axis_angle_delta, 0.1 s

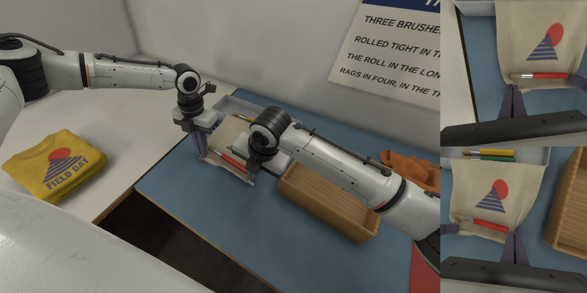R 484 87 25, 22 9 -97, -12 -99 -12, 2. L 501 266 22, -1 -12 -99, -8 -99 12, 2. Base. Head 25 48. Camera 142 33 523, 61 28 -74, 42 -91 0

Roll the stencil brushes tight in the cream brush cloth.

right position: 0.0 0.0 0.0; rotation: 0.14 -0.88 0.45 0.1; gripper: 0.4
left position: 0.0 0.0 0.0; gripper: 0.4
base: 0.0 0.0 0.0
head: 0.1 0.0
